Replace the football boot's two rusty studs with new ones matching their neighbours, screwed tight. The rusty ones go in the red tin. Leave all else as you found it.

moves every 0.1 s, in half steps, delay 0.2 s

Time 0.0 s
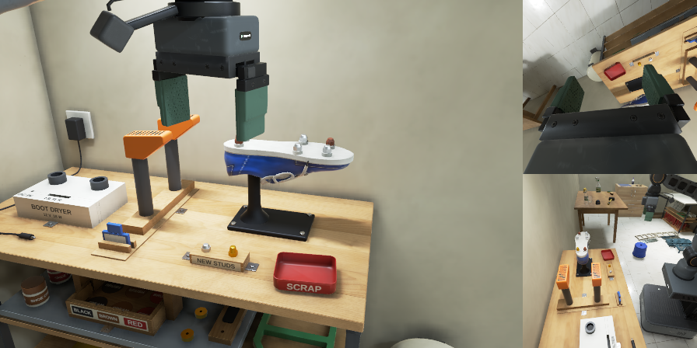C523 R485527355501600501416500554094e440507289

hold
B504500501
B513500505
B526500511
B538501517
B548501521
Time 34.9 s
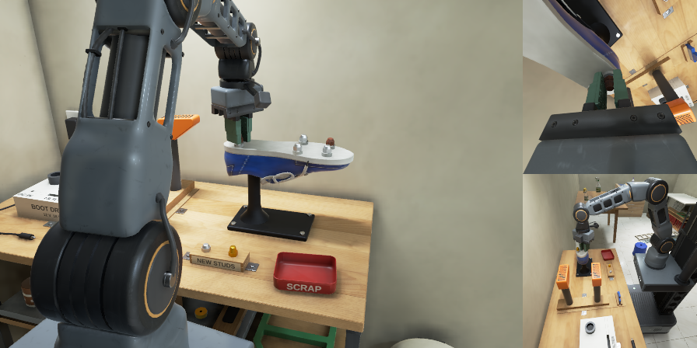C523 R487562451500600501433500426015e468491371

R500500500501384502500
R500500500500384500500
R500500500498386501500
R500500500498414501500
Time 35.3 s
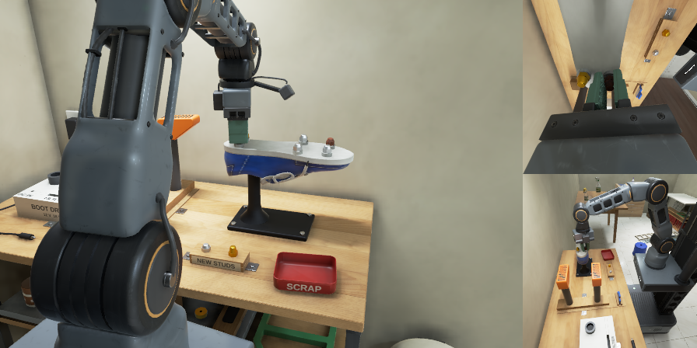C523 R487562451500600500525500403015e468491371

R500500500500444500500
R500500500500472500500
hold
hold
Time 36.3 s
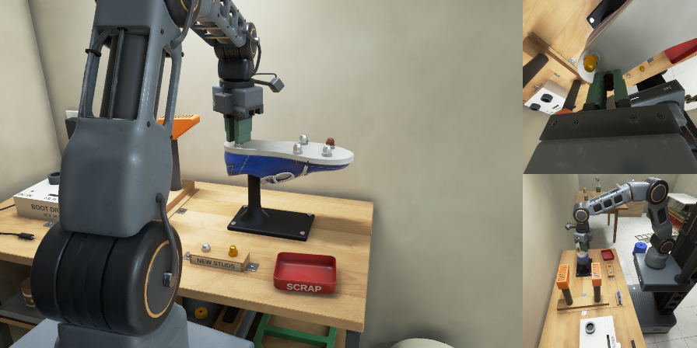C523 R487562451501600500574500432015e468491371

hold
hold
R500500500500528500500
R500500500500558500500
R500500500500586500500
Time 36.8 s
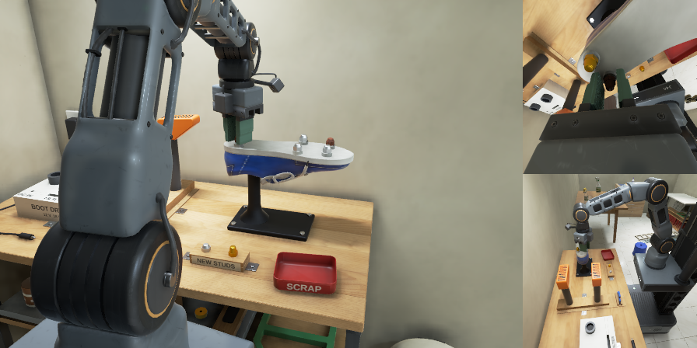C523 R487562451501600500572500430023e468491371

R500500500500606500500
R500500500500614500500
R500500500499618498500
R500500500499618498500
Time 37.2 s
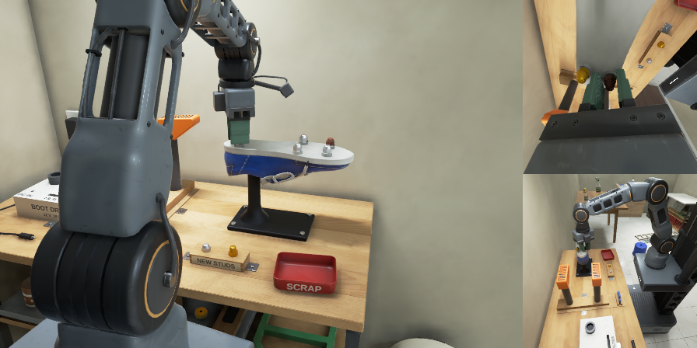C523 R486562451500600500512500401023e468491371

R500500500500618500500
R500500500500618500500
R502500499499616498500
R500500500499618498500
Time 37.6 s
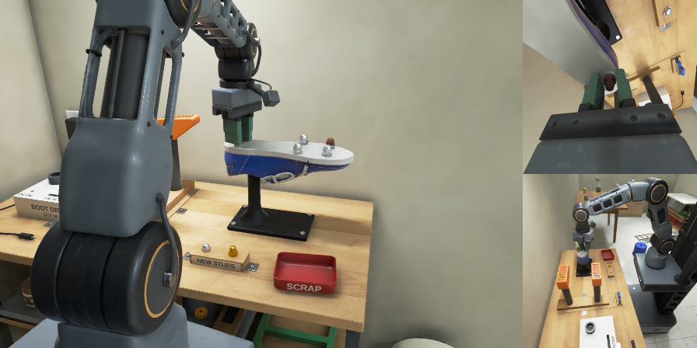C523 R486562451500600500431500428023e468491371

R500500500502616499500
R500500500502616499500
R500500500499616498500
R500500500499618498500
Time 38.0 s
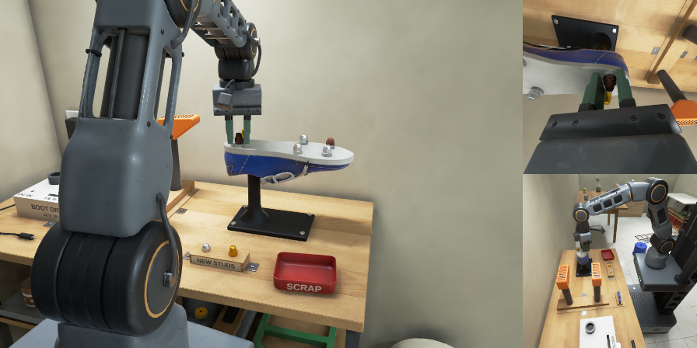C523 R487562451500600500400500507023e468491371

R500500500500618500500
R500500500500616500500
R501500502500618500500
R500500500500616500500
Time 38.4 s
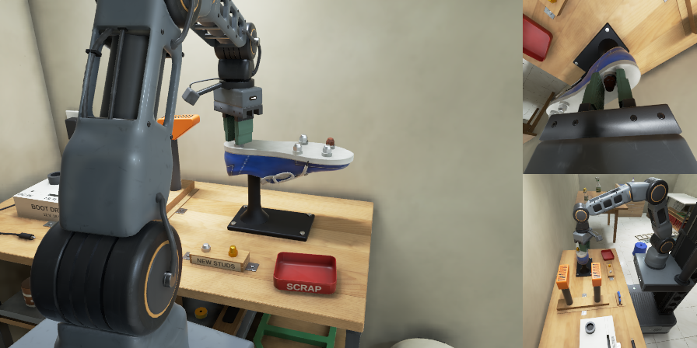C523 R487562451500600500442500581023e468491371

R500498500500616497500
R500500500500616497500
R500500500500618500500
R502500499500618500500
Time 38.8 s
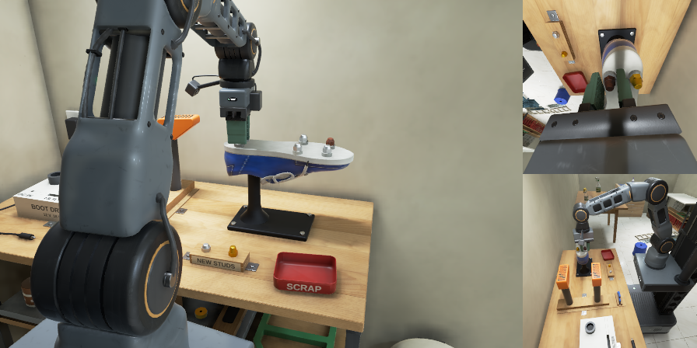C523 R487562451501600500535500594023e468491371

R500500500499612498500
R500500500499588498500
R500500500500556500500
R500500500502526499500
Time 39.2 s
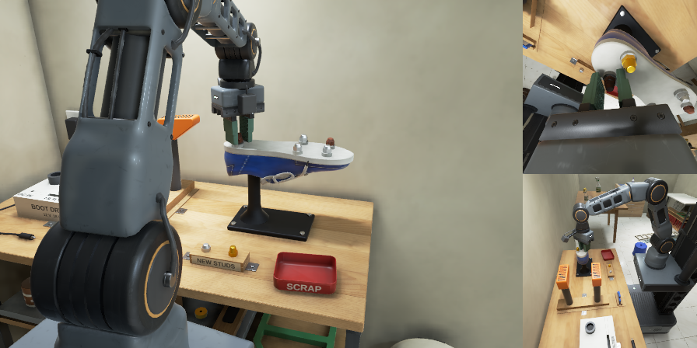C523 R487562451500600500589500546023e468491371

R500500500500508500500
hold
hold
R500500500500498500477
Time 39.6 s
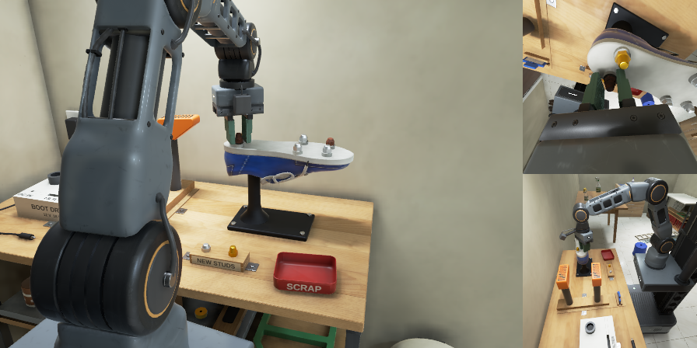C523 R487562451500600500596500529023e468491371

hold
hold
hold
hold
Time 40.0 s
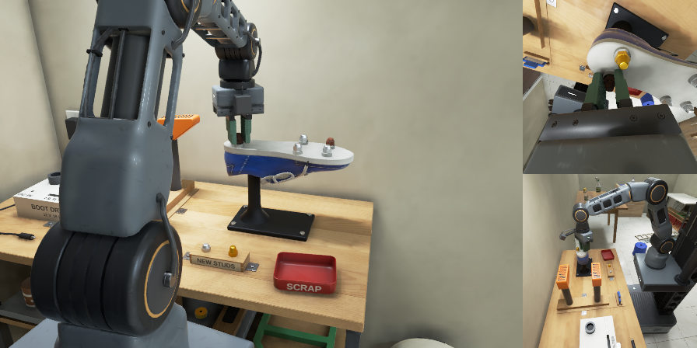C523 R487562451500600500595500530016e468491371

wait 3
R500498500500474500500
R500498500500444500500
R500498500501416502500
R500498500501396502500
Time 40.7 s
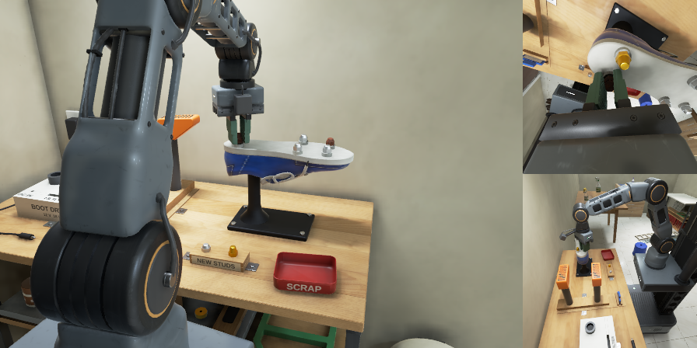C523 R487562451500600500593500537015e468491371

R500498500501386502500
R500498500501386502500
R500498500501386502500
R500498500500386503500
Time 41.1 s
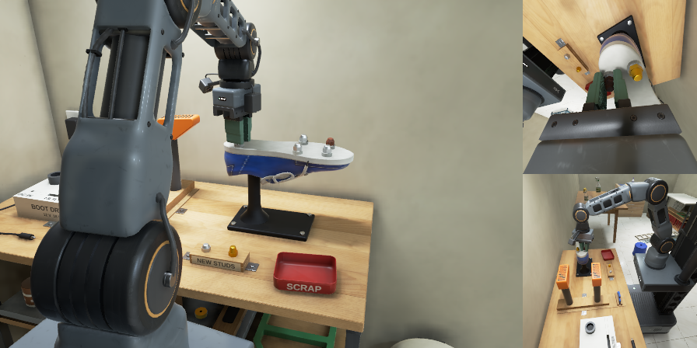C523 R487562451500600500545500589015e468491371

R500498500498384501500
R500498500501386502500
R500498500501386502500
R500498500498386501500
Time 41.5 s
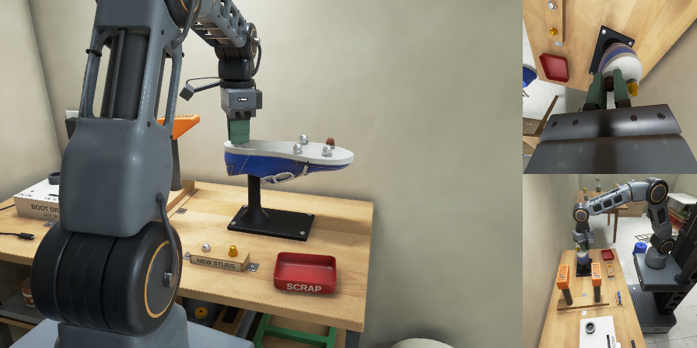C523 R487562451501600500462500593015e468491371

R500498500498386501500
R500498500498386501500
R500498500500386500500
R500498500500386503500
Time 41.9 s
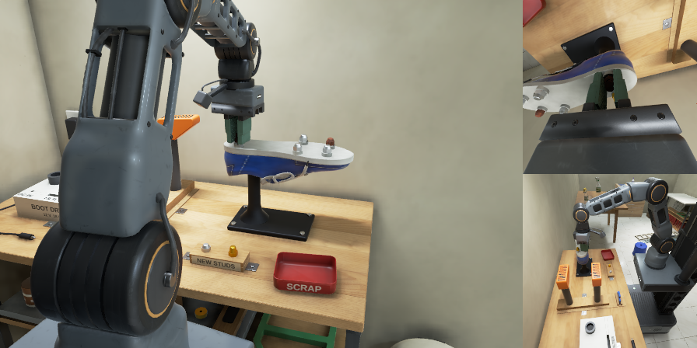C523 R487562451500600500405500532015e468491371

R500498500498386501500
R500498500500386500500
R500498500501386502500
R500498500498386501500
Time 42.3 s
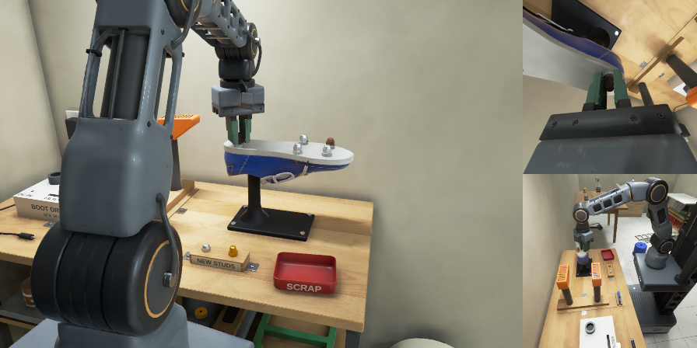C523 R487562451500600500413500450015e468491371

R500498500498386501500
R500498500500386500500
R500498500501386502500
R500498500498390501500
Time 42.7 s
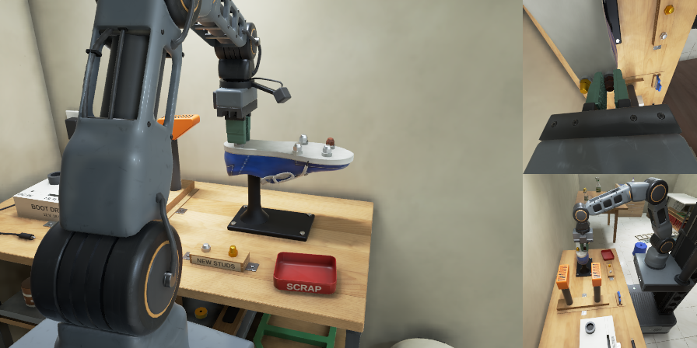C523 R487562451500600500480500402015e468491371

R500498500500416500500
R500500500500446500500
R500496500500472500500
R500496500
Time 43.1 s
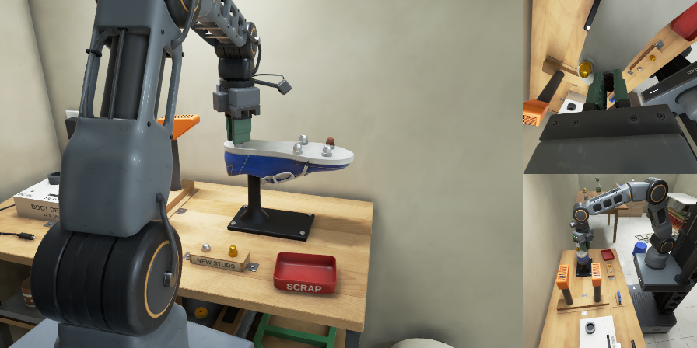C523 R487562451500600500557500418015e468491371

R500496500
hold
hold
hold
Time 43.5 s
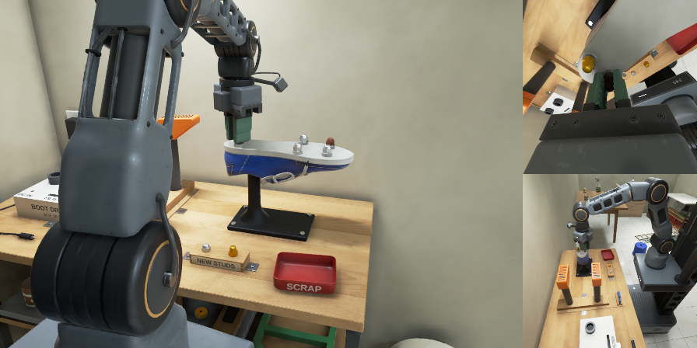C523 R487561451500600500564500423015e468491371

R500480500500502500500
R503460495500508500500
R517448477500530500500
R534448457500558500500
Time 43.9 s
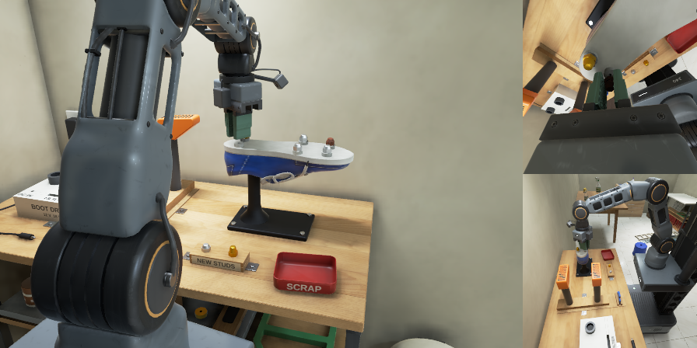C523 R487558451501600500562500422015e468491371

R548466437500584500500
R558486426500604500500
R561496421500612500500
R559500422497612500500
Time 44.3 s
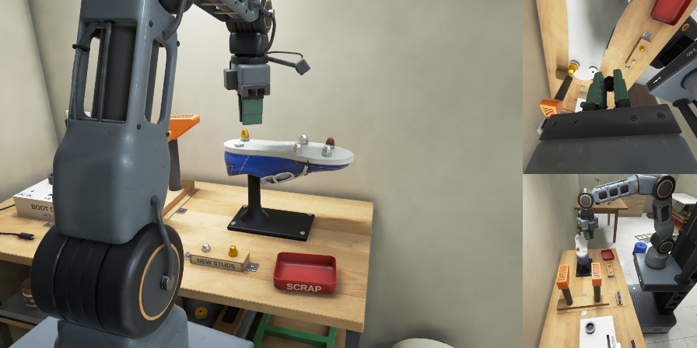C523 R495549440500600501517501402015e468487362

R559504422497612500500
R562510422499614498500
R558524426499614498500
R550544433499614498500
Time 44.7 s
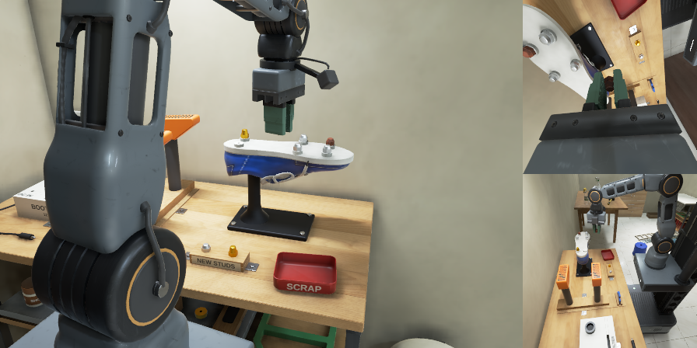C523 R510550422500600501430500429015e468484349

R541566446499604498500
R533580458499590498500
R523590469500562500500
R517594477500532500500
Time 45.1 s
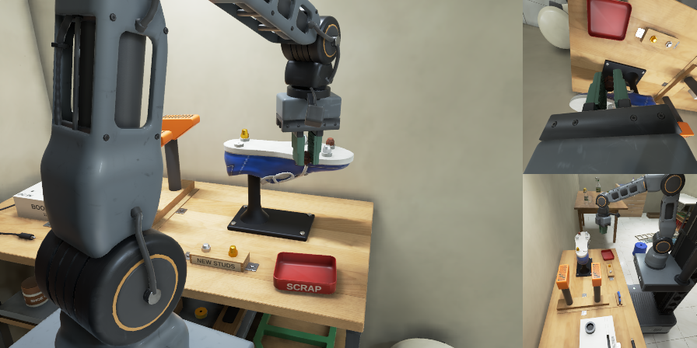C523 R519561410500600500400500491015e469483347

R511594482500512500500
R509596486
R506594489
R508586491
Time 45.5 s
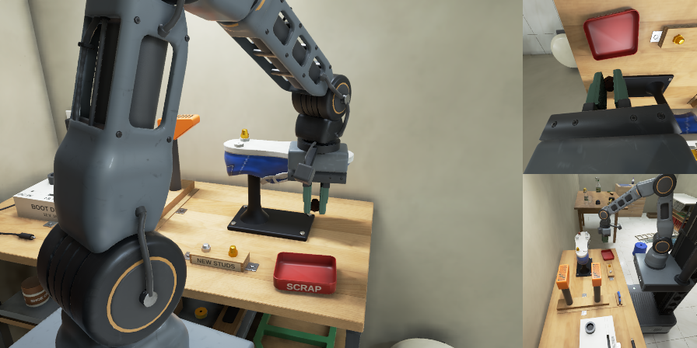C523 R522581406500600500401500514015e474485352

R506566492
R503546495
R500528497
R500516497
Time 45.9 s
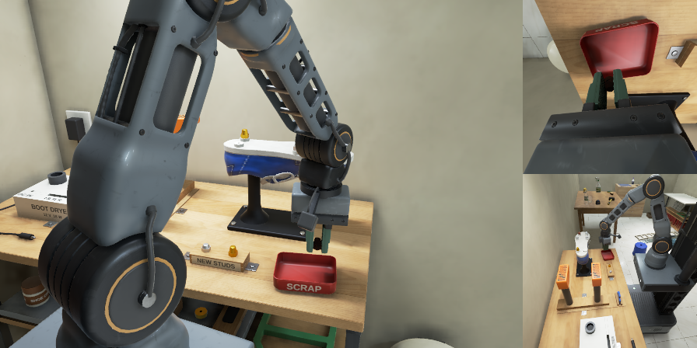C523 R524598404500600500401500513015e482489359

R502508499
hold
hold
R500500500
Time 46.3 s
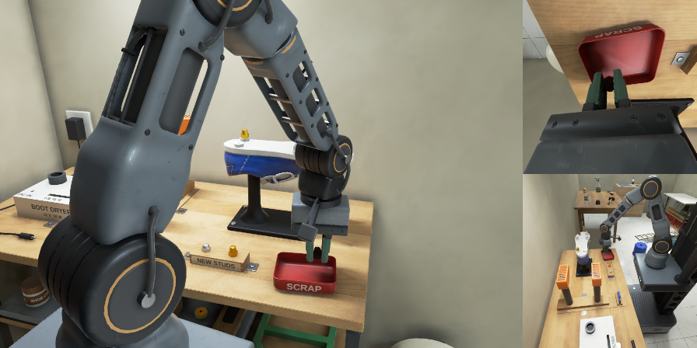C523 R524602404500600500401500513015e484490361

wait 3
R500502500
R500506500
R500510500
R500510500
R499510498
R500510497
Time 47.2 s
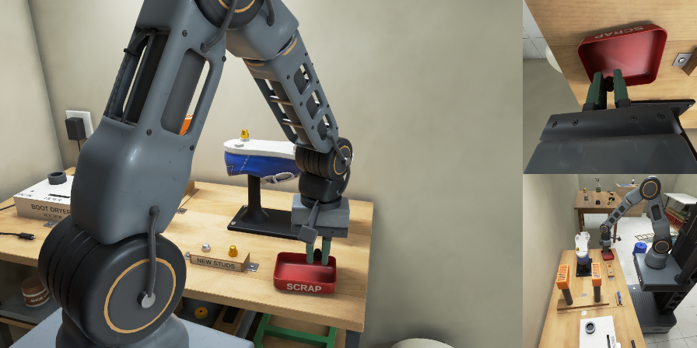C523 R524603404500600500401500513015e485491362

R502510499
R500510500500502500500
R500510500
R500510500
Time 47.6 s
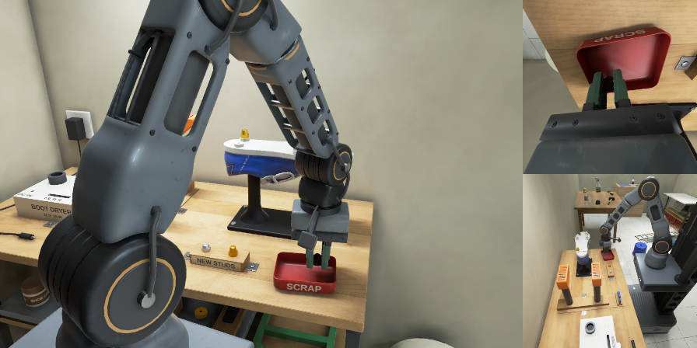C523 R524606403500600500401500513015e486492363

R500510500
R500508500
R500508500
R500508500
